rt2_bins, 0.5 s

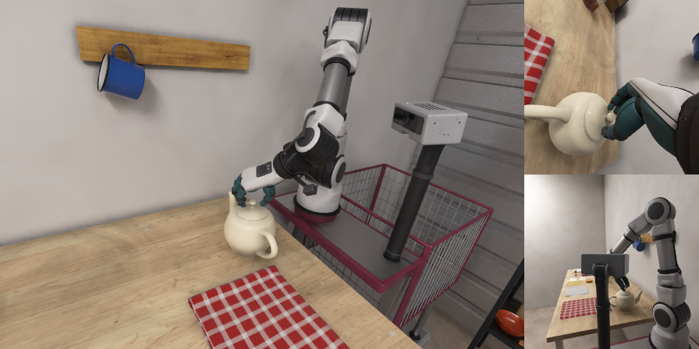R 620 -16 147, -23 -39 -89, 86 -50 0, 36, tips 15 22 125, 21 72 126, 4 72 125, -13 73 122. Camera 992 500 514, -55 -73 -41, -82 56 11

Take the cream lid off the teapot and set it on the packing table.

0 128 128 128 128 128 128 210 128 135 128 128 118 128 128 121 128 128 119 129
